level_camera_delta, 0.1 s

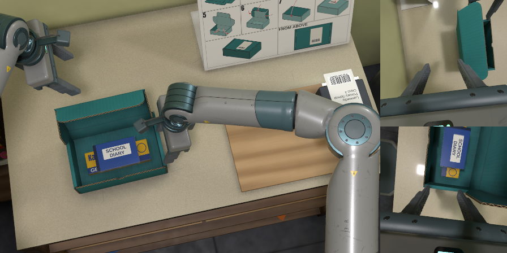R -59 1242 371, -18 98 -4, -23 0 97, 74. L -266 1063 482, 24 96 14, 24 9 -97, 74. Base. Camera 1324, 0 95 32, 100 0 0

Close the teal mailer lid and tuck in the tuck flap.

R501509500500500498501 L511502463500500500500 B500500500
